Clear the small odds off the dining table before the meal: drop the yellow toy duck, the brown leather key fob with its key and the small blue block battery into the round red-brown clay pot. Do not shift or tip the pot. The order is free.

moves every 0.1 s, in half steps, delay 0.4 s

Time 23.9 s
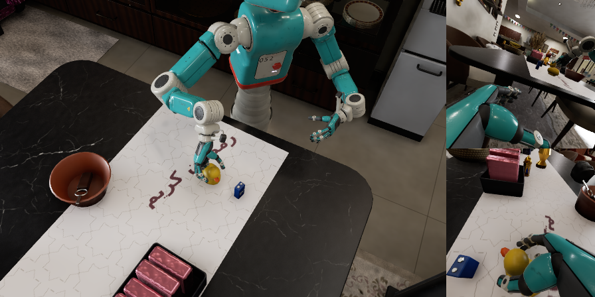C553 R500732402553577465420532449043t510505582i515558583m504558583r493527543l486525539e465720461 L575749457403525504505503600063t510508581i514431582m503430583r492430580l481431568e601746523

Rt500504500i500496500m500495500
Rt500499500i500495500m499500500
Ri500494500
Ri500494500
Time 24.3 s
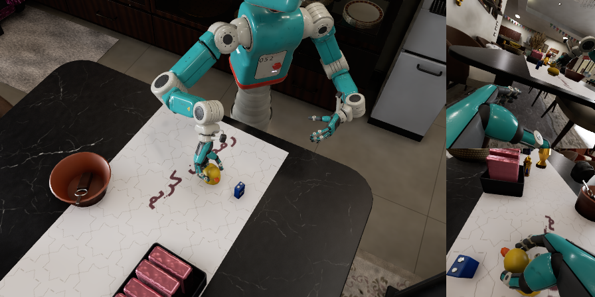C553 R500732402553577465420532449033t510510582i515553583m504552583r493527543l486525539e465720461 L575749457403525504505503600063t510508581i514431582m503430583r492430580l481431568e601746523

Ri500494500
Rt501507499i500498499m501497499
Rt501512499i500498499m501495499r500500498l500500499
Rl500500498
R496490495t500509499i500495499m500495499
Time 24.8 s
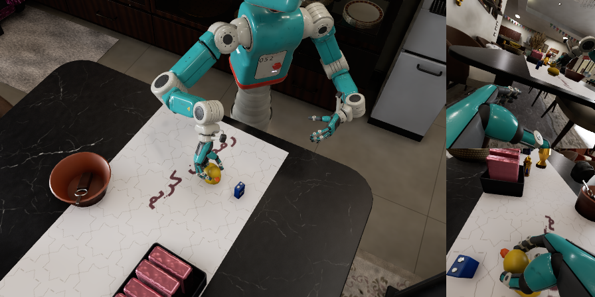C553 R500732402553577465420532449031t510508582i515547583m504551583r493527543l486525539e465720461 L575749457403525504505503600063t510508581i514431582m503430583r492430580l481431568e601746523

R493470494t500509498i499493498m499494498r500500498
R485454493t500511498i499492498m499493498l501500498
R478448491t501512497m499493498r500500498
R480462492t501512497m500493498
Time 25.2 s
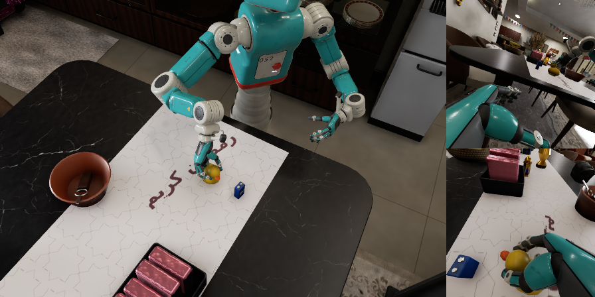C553 R500732402553577465420532449025t510513582i516546583m505550582r493527542l486525538e465720461 L575749457403525504505503600063t510508581i514431582m503430583r492430580l481431568e601746523

Rt501513497m500492498r500500498l500500499
Rt501514496i499495499m500491497
Rt501513496
Rt501515495i499493498m500488496r500501499l500501499
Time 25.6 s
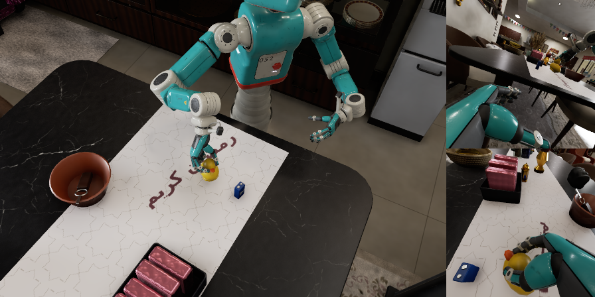C553 R497722402553577465420532449020t510515582i515542582m504548582r494527540l487525536e465717459 L575749457403525504505503600063t510508581i514431582m503430583r492430580l481431568e601746523

R494496496i500492498
R476476494498504501500
R455458493496508506500
R433448493495510508500t501517495i499495498m499490497r500501499l500501499
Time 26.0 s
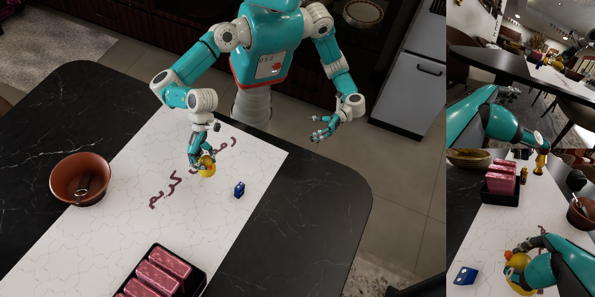C553 R496720402553577465420532449018t510516582i515541582m504548582r494527538l486525535e464716459 L575749457403525504505503600063t510508581i514431582m503430583r492430580l481431568e601746523

R417444494493512511500
R404450495492514512500
R399458492492516514500e468458533
R396466489490516514500
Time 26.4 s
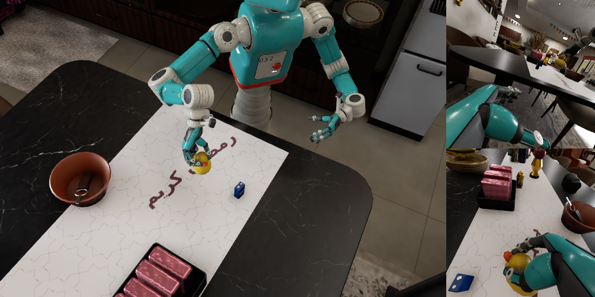C553 R491715401551577462418530450018t510515582i516539582m505547582r494528538l486526534e463713459 L575749457403525504505503600063t510508581i514431582m503430583r492430580l481431568e601746523

R395472488490516514500e476470534
R395478488488516515500e484488527
R393484486488518515500e489492517
R390492485490518514500e492496514
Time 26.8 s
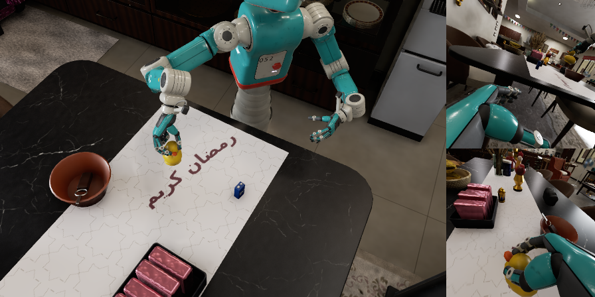C553 R472704401540579453412520458018t510516582i515540582m504547583r494529537l486527533e458706463 L575749457403524504505503600063t510508581i514431582m503430583r492430580l481431568e601746523

R389502481491518516500e496502508
R390512479489520517500e499506503
R393524476489520517500t500516495m500489495e504514499
R397540474491518516500e506516493
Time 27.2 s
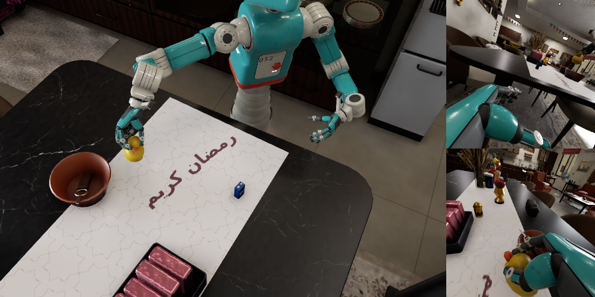C553 R446699401523578442405505469018t510516582i515540582m504547583r494529537l486527533e455703468 L575749457403524504505503600063t510508581i514431582m503430583r492430580l481431568e601746523

R404556471490518514500
R418570468492516512500
R437576468495512508500
R459566470496508506500
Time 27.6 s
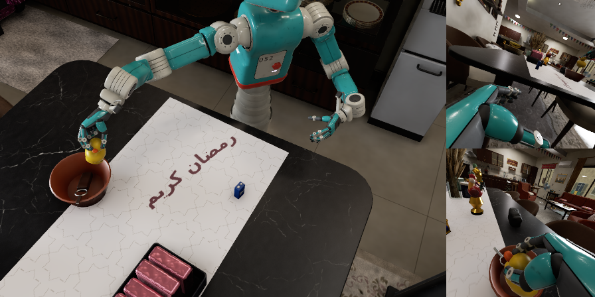C553 R426702400508575434402493481018t510516582i515540582m504547583r494529537l486527533e455704468 L575749457403525504505503600063t510508581i514431582m503430583r492430580l481431568e601746523

R473548474
R480526480
R482510481500502500500
hold
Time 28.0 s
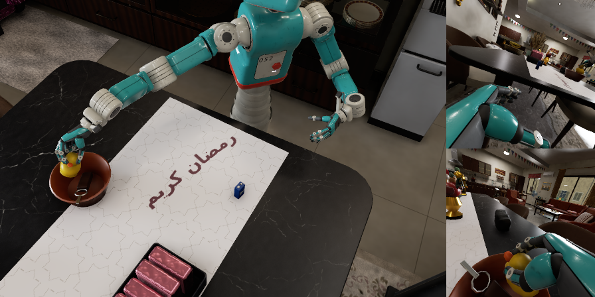C553 R411715397494571430402484492018t510516582i515540582m504547582r494529537l486527533e458708463 L575749457403525504505503600063t510508581i514431582m503430583r492430580l481431568e601746523

hold
R485504482
hold
Rt499511497i500497499m500493497
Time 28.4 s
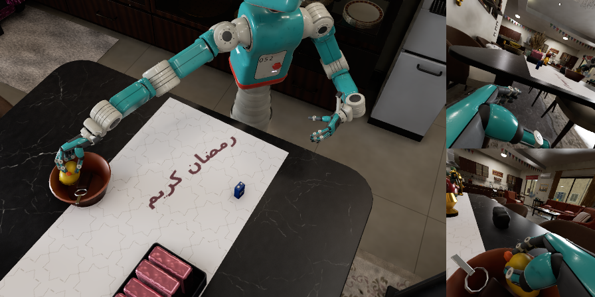C553 R410721396491570429402482494018t510515582i515540582m504546582r494529537l486527533e460709461 L575749457403524504505503600063t510508581i514431582m503430583r492430580l481431568e601746523

R483502483t500503500i500499500m500498500
R483500483t500498500i500502500m500501500
Rt500497500i500504500m500504500
R487496483502498499500t500494500i500510501m500507500r500500501l500500501
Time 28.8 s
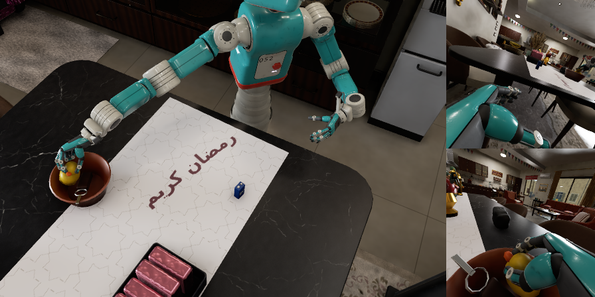C553 R410721396491570429402482494018t510516582i515540582m504546582r494529537l486527533e460709461 L575749457403525504505503600063t510508581i514431582m503430583r492430580l481431568e601746523

R501480487503492497500t500489500i500516501m500511500r500498502l500500502
R523466487504484494500t500491500m500508500r500498503l500499502
R557466487506474493500i500509500r500499503l500499504
R581474487510468492500l500500502
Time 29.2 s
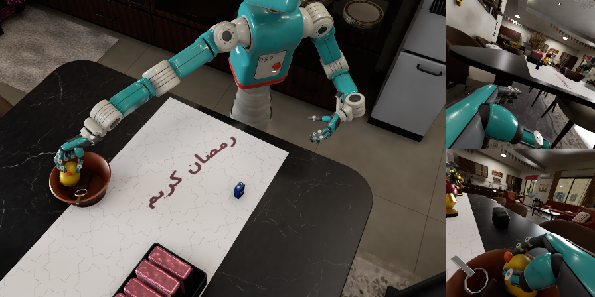C553 R410721396491570429402482494021t510513582i515541582m504548582r494529537l486527533e460709461 L575749457403525504505503600063t510508581i514431582m503430583r492430580l481431568e601746523

R594484489510466492500r500500501l500500502
R598492489510466492500r500500503l501499502e496524523
R599500491509468490500e498524518
R603506490509468490500r500500501l500500501e502522510
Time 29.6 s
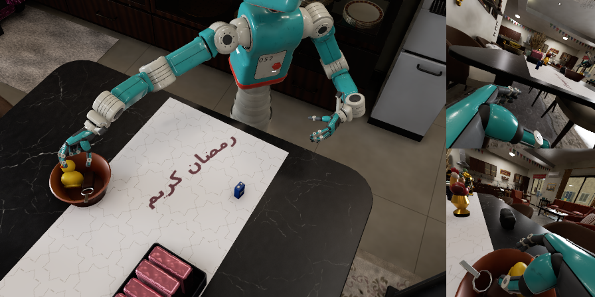C553 R420714397504573432403486480044t510504582i515557583m504558582r494527540l486526537e455710468 L575749457403525504505503600063t510508581i514431582m503430583r492430580l481431568e601746523

R603510490507468491500r500500501l500500501e504520505
R602512488507468491500
R602516488507470491500
R604516487508470493500
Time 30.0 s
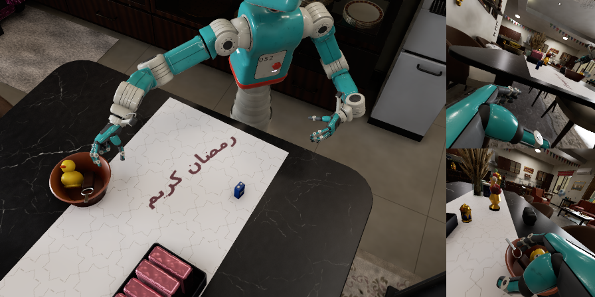C553 R439712398521576439409493460045t510503582i515558583m504558582r494527543l486526539e455712471 L575749457403524504505503600063t510508581i514431582m503430583r492430580l481431568e601746523

R605518489508470493500
R603520490507472491500
R601522490507472491500
R601524490508474493500
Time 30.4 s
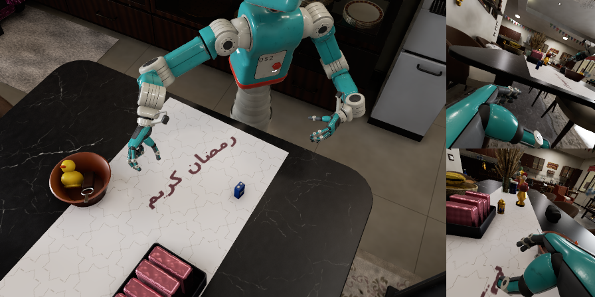C553 R462714398538577449420500440045t510503582i515558583m504558582r494527543l486526540e456714470 L575749457403525504505503600063t510508581i514431582m503430583r492430580l481431568e601746523

R601526490506474493500
R593526491506476493500
R578526491504482494500
R557520492503486497500
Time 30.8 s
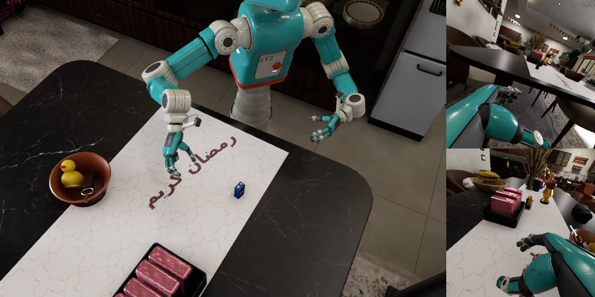C553 R484718397551577463434507425045t510503582i515558583m504558582r494527544l486526540e459715466 L575749457403525504505503600063t510508581i514431582m503430583r492430580l481431568e601746523

R530512493
hold
hold
hold
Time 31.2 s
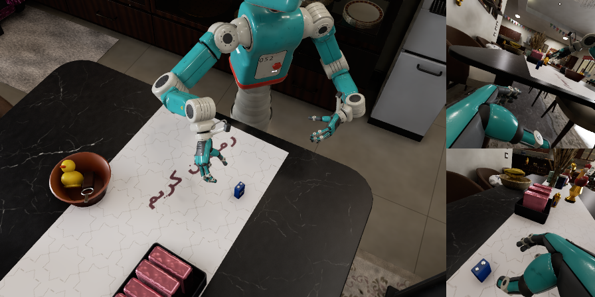C553 R505723397559576475448513416045t510503582i515558583m504558582r494527544l486526540e467720459 L575749457403525504505503600063t510508581i514431582m503430583r492430580l481431568e601746523

hold
R505518490
R512530487500498500500
R519538487499496498500
R522542485502494499500
